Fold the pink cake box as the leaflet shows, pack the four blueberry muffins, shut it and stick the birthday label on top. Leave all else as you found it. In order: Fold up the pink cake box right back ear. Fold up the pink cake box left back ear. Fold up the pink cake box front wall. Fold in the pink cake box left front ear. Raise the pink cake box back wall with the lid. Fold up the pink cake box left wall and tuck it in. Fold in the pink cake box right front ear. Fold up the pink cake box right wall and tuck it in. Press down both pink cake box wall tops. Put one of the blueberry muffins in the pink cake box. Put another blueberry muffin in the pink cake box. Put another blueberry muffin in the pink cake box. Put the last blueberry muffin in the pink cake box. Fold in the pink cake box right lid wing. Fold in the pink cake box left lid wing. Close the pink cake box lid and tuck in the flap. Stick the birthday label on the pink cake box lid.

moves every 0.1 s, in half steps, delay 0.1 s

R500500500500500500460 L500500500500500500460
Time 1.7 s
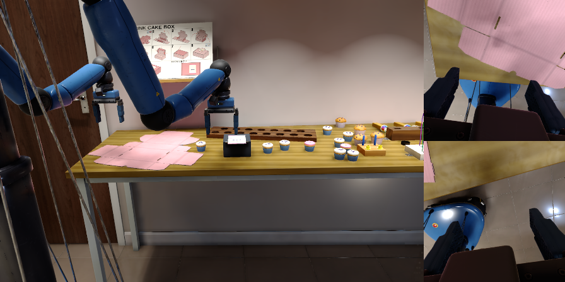C518 R505581528500600500599500486094e457546469 L388575568500600500599500486094e352539500

R473502511500498500460 L474504499500498500460
R434504529502496501460 L434510497503494500460
R407506540503494500500 L407516496503492500500
R400506542503494500500 L399518496503494500500
R400506542503494500461 L399516496502494501461
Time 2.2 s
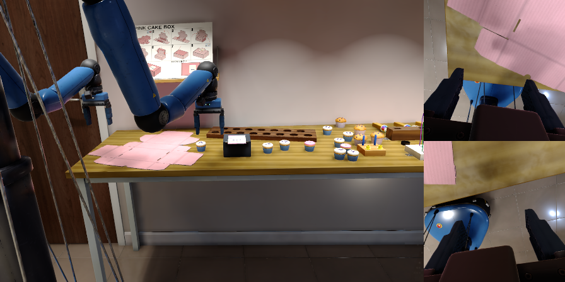C518 R485583537500600501600500490061e450548468 L367579568501600502600500491061e343543495

R404508543502494501500 L403516495502492501500
R406508541502494501500 L406516494502492501500
R406508541502494501500 L406516497502492501500
R403508541502494501500 L403516497503492500500
R402508543503494500500 L402516496503492500500
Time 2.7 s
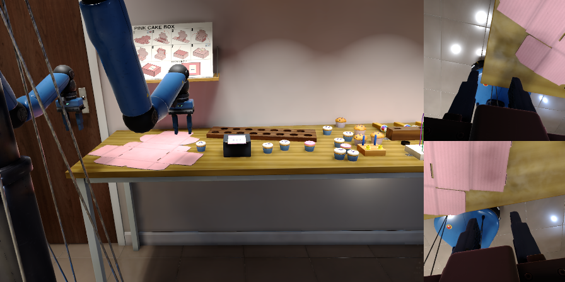C518 R459585549500600502600500496044e443548471 L341584567501600504600499499044e333547489

R403506541504494501500 L403516497502492501500
R404506543503494503500 L404516496502492501500
R404508543502494501500 L404516496503492503500
R404508543502494501500 L404516496503492503500
R404508540502492501500 L404516496503492500500
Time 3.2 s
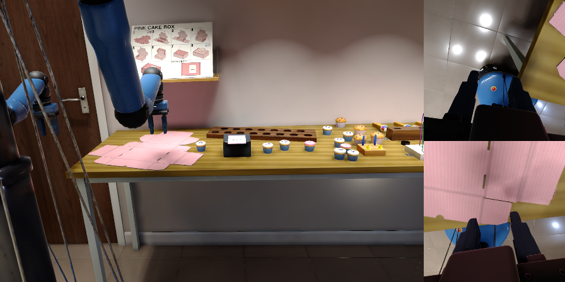C518 R435587559500600504600500501044e435545479 L317588566500600506600500506044e326548486

R404506543503492500500 L404516496503492500500
R404506543503494500500 L429512498
R403506541503494503500 L469506497
R404508543503494503500
R407508543503494500500 L503498500
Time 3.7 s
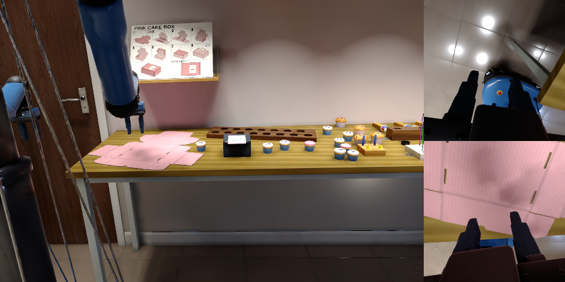C518 R408590571500600506600500508044e425539490 L302590566500600507600500509044e322548486

R432504529503496500500
R469500513
hold
hold
hold
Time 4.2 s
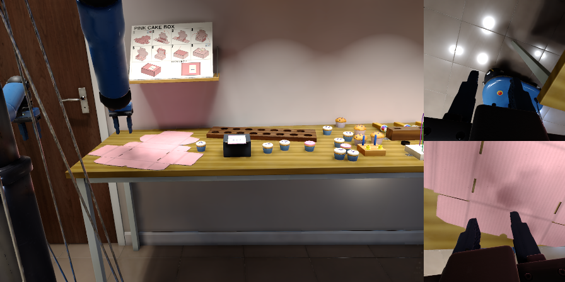C518 R399590575500600507600500509044e421535494 L302590566499600507600500509044e322548486

hold
hold
R503500500
hold
hold
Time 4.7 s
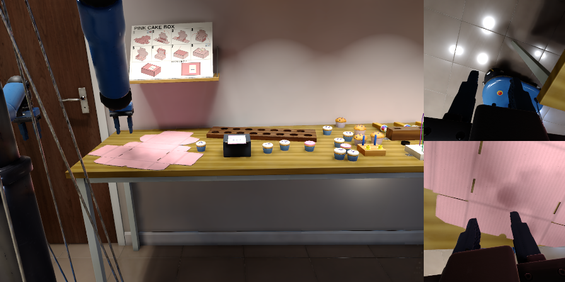C518 R400590575500600507600500509044e421535494 L302590566499600507600500509044e322548486

hold
B502500499
B506500496
B511500491
B516500487
B522500484
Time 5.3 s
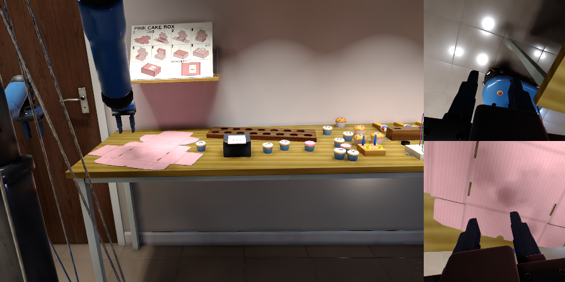C518 R405590580500600507600500506044e423535497 L307590573500600507600500506044e324548491

B526500481
B529500478
B531500476
B533499475
B533499475
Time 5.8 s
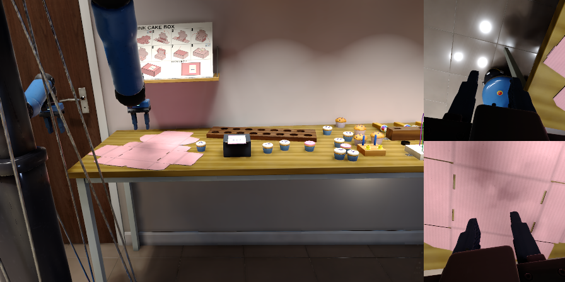C518 R419590592500600507600500498044e432535509 L321590594500600507600500498044e332548512

B532500476
B530500477
B528500479
B525500481
B521500484
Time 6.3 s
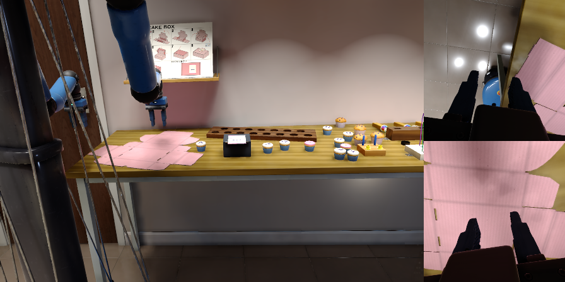C518 R435590605501600507600500490044e441535521 L338590614501600507599500490044e342548532

B516500488
B511500492
hold
hold
hold
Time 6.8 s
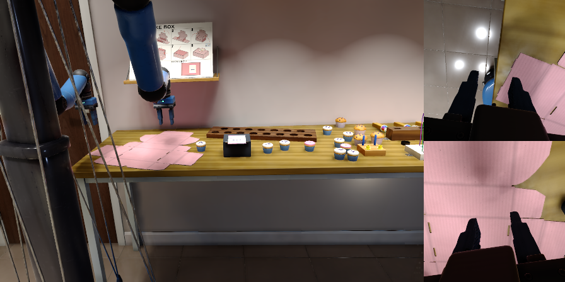C518 R441591608501600507599500487044e444535524 L344590620501600507599500487044e345548538

hold
hold
hold
R521518494499504502460 L540514502501504498460
R539534481497508500460 L578524497503508497460
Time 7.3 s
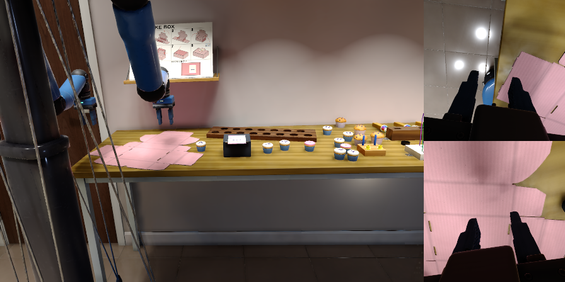C518 R442592607501600507599500486044e445536523 L346591620502600508599499486044e346548537

R547540474497510500460 L592528493503508497460
R548538477497510500500 L590526495504508495500
R546538476497510500470 L592526496505508494460
R545538477497510500500 L591528497504508495500
R545538480497510500500 L591528497502510494500
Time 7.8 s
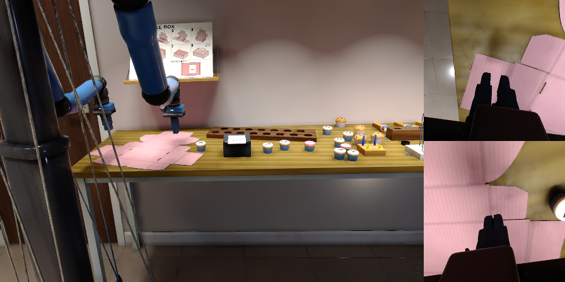C518 R455603601501600504597500477000e450539519 L372599619505599510598497478000e352549535

R545540477496510502500 L591528497502510494500
R545538477497510500500 L591528497504508495500
R546538479497510500500 L589526496504508495500
R546538479497510500500 L589526496502510494500
R542536481499508502500 L588528498502508494500
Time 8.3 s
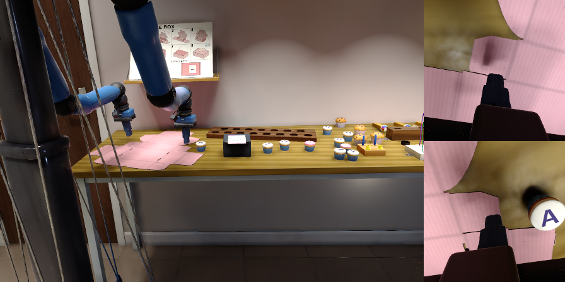C518 R468615594500600500594500467000e454539517 L399608618511599512595493469000e359547537

R524522486 L573542496504506495500
R507506495500502500500 L554552498504506495500
L527546499
L508532499
R500498500 L498524496
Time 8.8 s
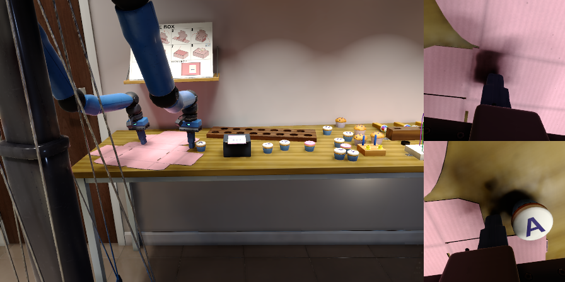C518 R470616593500600500594500466000e456540517 L409619617514598513594491466000e364545541

L495522496
L495524496
hold
hold
hold
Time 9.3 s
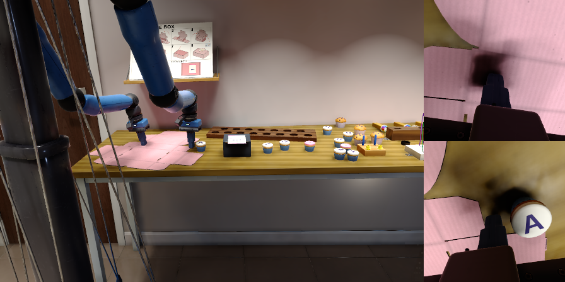C518 R471616593500600500594500466000e456540517 L409619617514598514594491466000e364545541

hold
R499502504
R498502506
hold
R501502506
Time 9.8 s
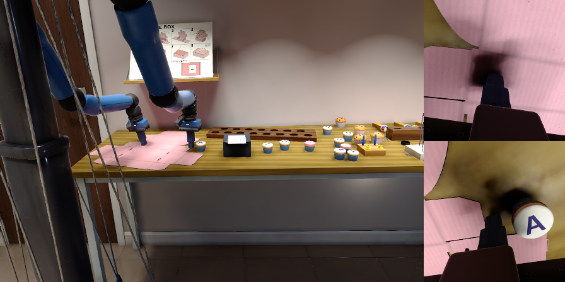C518 R470616593500600500594500466000e456539517 L409619617514598514594491466000e364545541

hold
hold
R499514502
R499524502498500499500
R499522502
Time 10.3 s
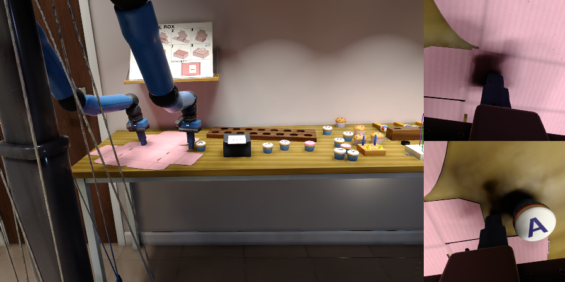C518 R470619593500600500594500466000e456539518 L409619617514598514594491466000e364545541

R497514503
R493508505
R488506508
R485506508
R485504508500500503500
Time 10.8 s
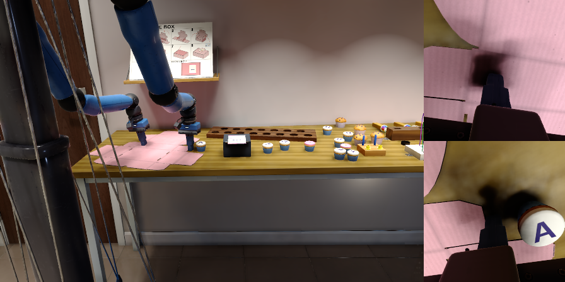C518 R469620593501600500594499466000e455538519 L409619617514598514594491466000e364545541

R486494507502500510500
R486484507506500521500
R485478508510500529500
R482478509512500533500
R481480510512500536500
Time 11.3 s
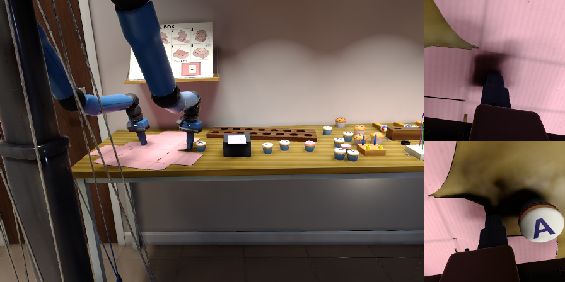C518 R467615594480598507592521466000e458540515 L409619617514598514594492466000e364545541

R477480512512498533500
R466474516509500520500
R455468520
R444474524504500501500
R445480522507502498500
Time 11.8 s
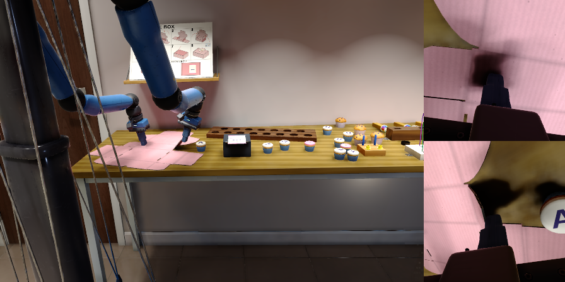C518 R457607598470594514589533468000e458541513 L409619617515598514594491466000e364545541

R446490520507502498500
R448496522505502494500
R450506523505502491500
R450516523503502490500
R455528520502502488500
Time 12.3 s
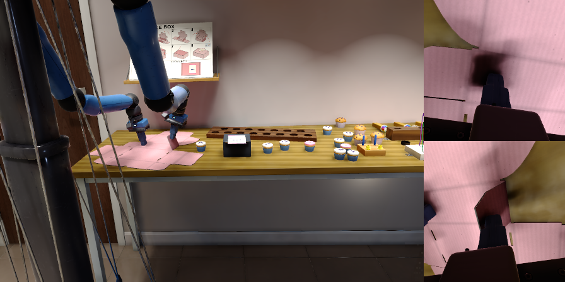C518 R443608603478596519590528467000e451542513 L409619617514598514594491466000e364545541

R460538516502502488500
R470546514503502490500
R478550511503502490500
R489542504
R497530500
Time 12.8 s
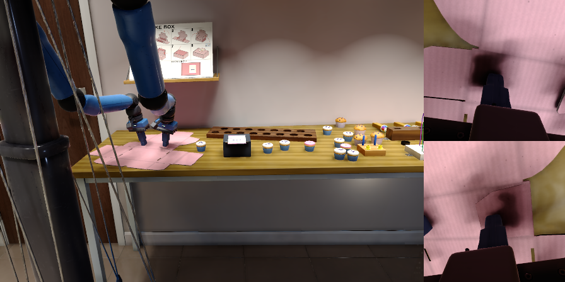C518 R438617605486597522592521467000e446541515 L409619617514598514594491466000e364545541

R498530499500500500500
hold
hold
L489490501495500503500
L474462507493500505500
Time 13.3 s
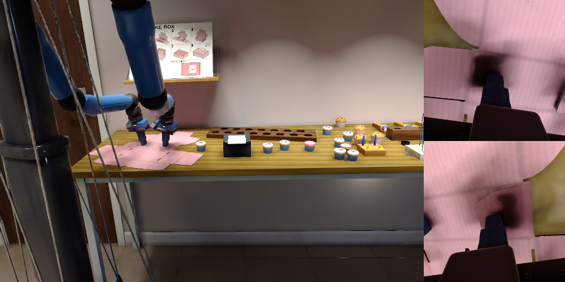C518 R438617605486597522592521467000e446541515 L408618617513598513594492466000e363545541

L448462522492500506500
L422486528488500511500
L409500534487502513500
L411506535487502513500
L420520530488500511500
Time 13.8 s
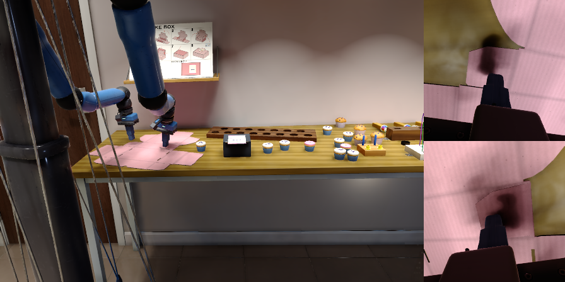C518 R438617605486597522592521467000e446541515 L386613624504600503594498466000e359543547

L435532524491500511500
L464534515
L491528508
L502522504
L506514505
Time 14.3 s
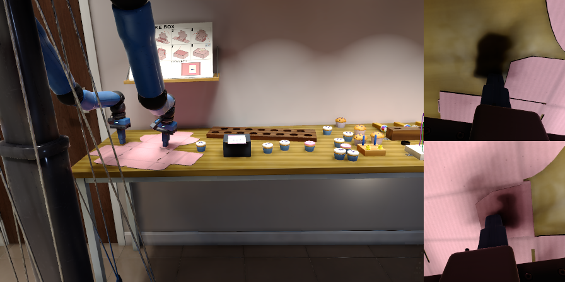C518 R438617605486597522592521467000e446541515 L380620626500600501594500465000e358541552

L510508503
L514506502
L514504499
L513502500498500499500
L513494500495500491500
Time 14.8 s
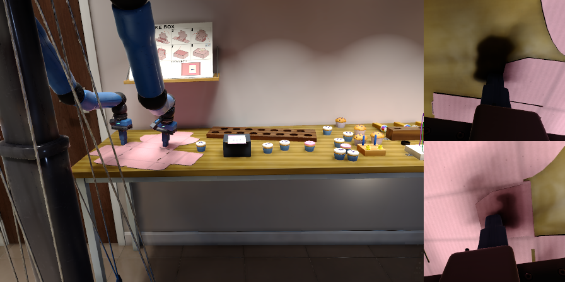C518 R438617605486597521592520467000e446541515 L381620625499600501594501466000e359540552

L514484499491500480500
L515482497487500471500
L517482498486500467500
L518484497485502464500
L524482496488500467500
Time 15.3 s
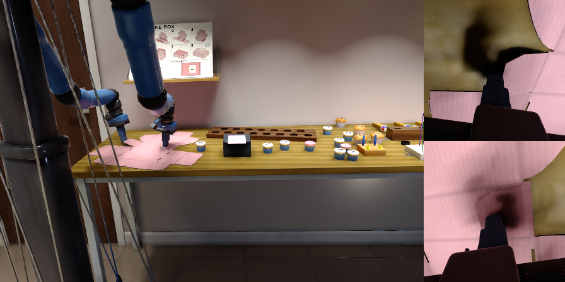C518 R438617605487597522592520467000e446541516 L383614625523597492591476467000e355540554

L535476493492500478500
L546472489498500490500
L554478485503498497500
L554482485505498497500
L554490485507498498500
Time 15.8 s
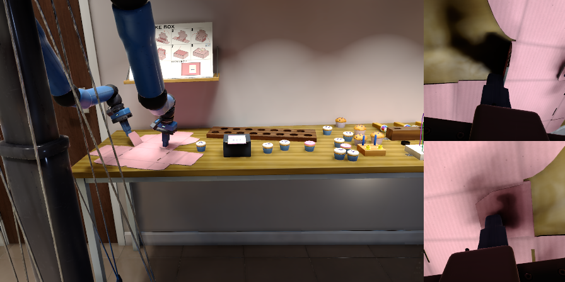C518 R438617605486597522592521467000e446541515 L395606620533594493588467467000e356543549

L553498487507498501500
L553510487507498504500
L550520487509498505500
L546530489509498508500
L540538492509498508500
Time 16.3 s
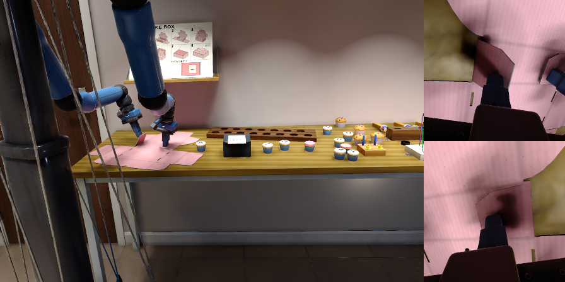C518 R438617605486597522592521467000e446541515 L407609616529596501590473466000e360545542

L531548494509498508500
L521554497508498506500
L510546498
L502532501
L500528500500500500500
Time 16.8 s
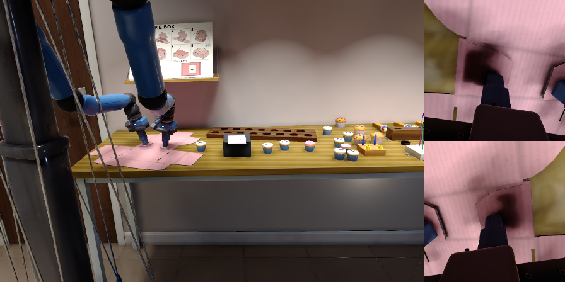C518 R438617605486597522592521467000e446541516 L412617614525597508592479466000e362545541

hold
hold
R499512502 L500512503
R502494501497500503500 L498494506496500499500
R514470499495500509500 L487470510492502494500
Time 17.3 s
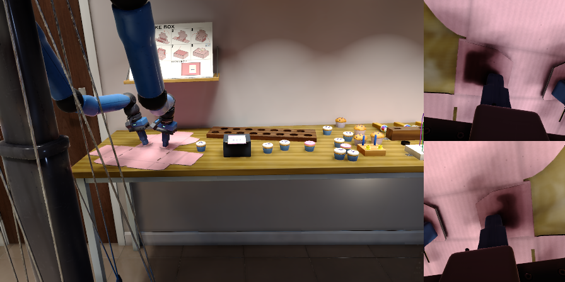C518 R438616605485597520592522467000e446542515 L412616615525597506592478467000e362546540

R529448493497498513500 L470448514489502491500
R542448481497498516500 L456448513489502491500
R552462475497498516500 L448460516489502491500
R560480477497498513500 L442480519488502493500
R557496475495496512500 L443496518488506495500
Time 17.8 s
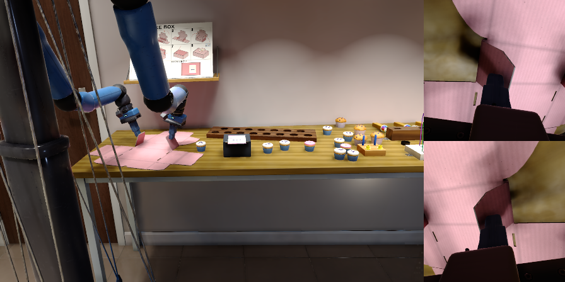C518 R450606600473594518589532467000e453543512 L400606619532595496589468468000e357544545

R523496451495496512500 L462504492496518499500
R482490428497496513500 L484504460505530504500
R453488425501494514500 L492502441508534506500
R438492440506490515500 L493500437509534505500
R424504481511484515500 L495502441507536504500
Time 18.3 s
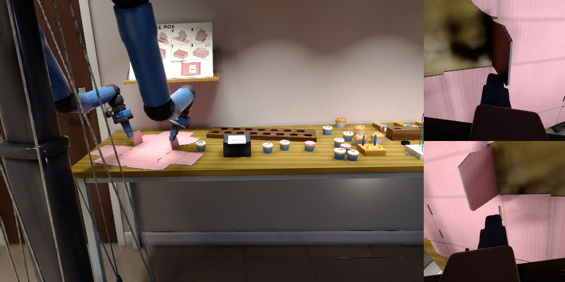C518 R445604585460590516586543473000e452549497 L394606609528595490579471445000e355547538

R417518522515480513500 L495504444506536505500
R413522542517478511500 L495506449506536505500
R413522545517478511500 L495506449506536505500
R416522542517478511500 L494504445506536505500
R419524541517480511500 L495502441506536505500
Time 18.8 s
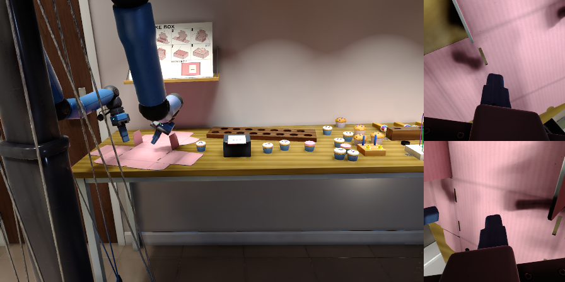C518 R419610595445581519583556500000e448547504 L392608593519597488553480418000e353551526

R429532545512488507500 L495502441507536504500
R442542548507494504500 L493502442507534504500
R467536533 L494504445506534505500
R490526512 L495504446506536505500
R503524500 L495502446508536506500
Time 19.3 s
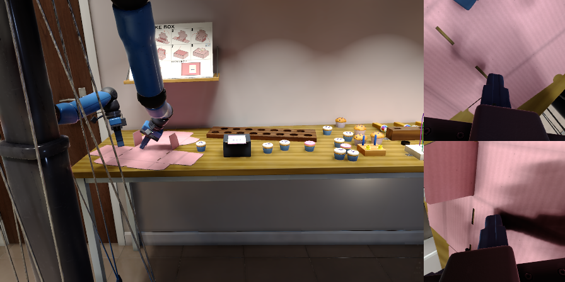C518 R409618603442579520581558506000e445540517 L391608579512599490527487404000e348553513

R504528495 L495502444508536506500
R504530495 L495504446506536505500
L494506451505534504500
L494506454505534504500
L496504452506536505500
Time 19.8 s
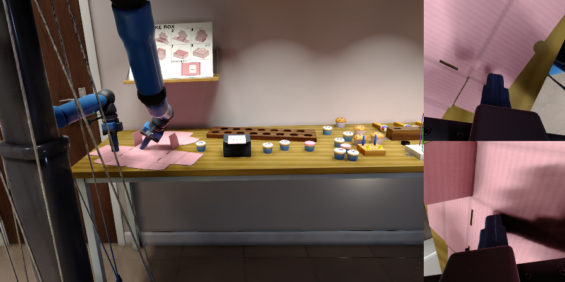C518 R409618603441578521580559507000e446539519 L389608563504600495494495400000e341553501

L497504451507536504500
L497510453507534504500
L498530465505526504500
L499546479502518504500
L499534492499510502500
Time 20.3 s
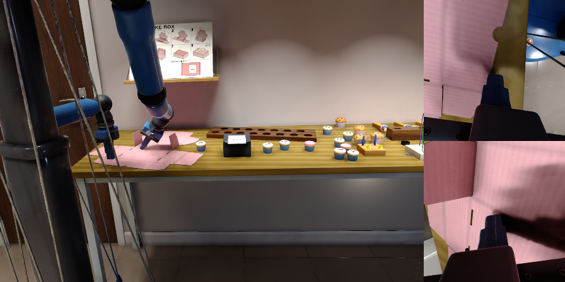C518 R409618603441578521580559507000e446539519 L388614551500600500467500406000e333551494

hold
L501502506
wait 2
L502502504500500500500
L502510504
L500524503
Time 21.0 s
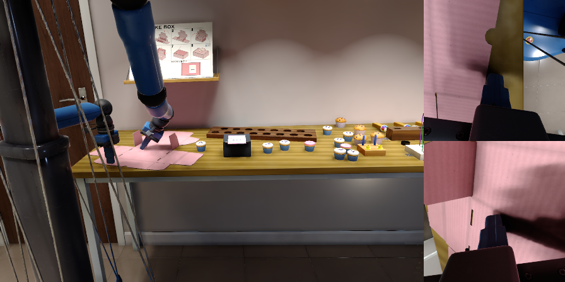C518 R409618603441578521580559507000e446539519 L388616550500600500465500406000e332551494

L500528503
L501520506
L502510510
R502530494 L503504515
R501530493 L506504521
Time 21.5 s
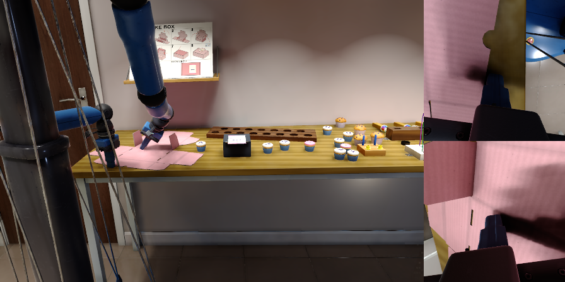C518 R409618603441578521580559507000e446539519 L388620551500600500465500406000e333551495

R502530491498500496500 L508504522
R501530490 L508504522
L509502523
R499530489 L509496526508498496500
L509486526518498494500
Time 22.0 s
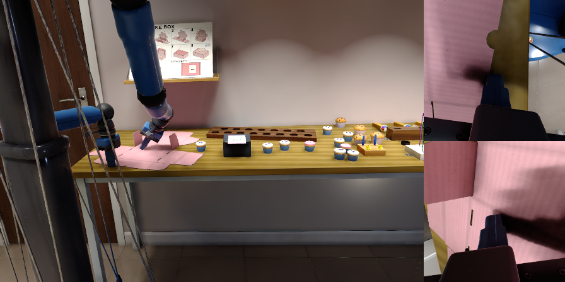C518 R409618603441578523581559507000e445539518 L388620551499600498465498406000e334552495

L511474527526500491500
L511468530533500488500
L513470531534500487500
L515470536529500487500
L516472537520500491500
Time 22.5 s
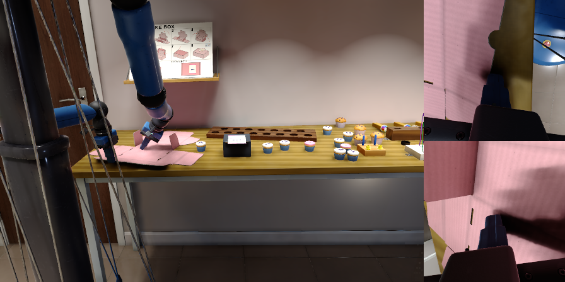C518 R409618603442578523581558508000e445540518 L389613554507598521466522409000e326549489

L516476540
L516482540
L518486541
L520488551
R501530490 L523484560
